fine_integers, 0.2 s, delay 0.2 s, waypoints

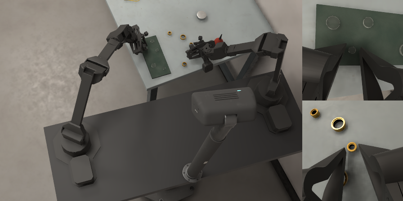R 405 -199 16, 70 12 -71, 18 -98 1, 23. L 453 38 19, -8 -49 -87, -99 14 1, 24. Camera -489 350 1705, 36 -14 -92, -27 -96 4
40527,-19852,1550,-28381,-2634,-11789,2300,45271,3788,1902,17785,-20426,4540,2373

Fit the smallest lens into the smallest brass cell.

40568,-19875,1664,-28381,-2634,-11789,2300,45279,3764,2045,17790,-20460,4567,2376
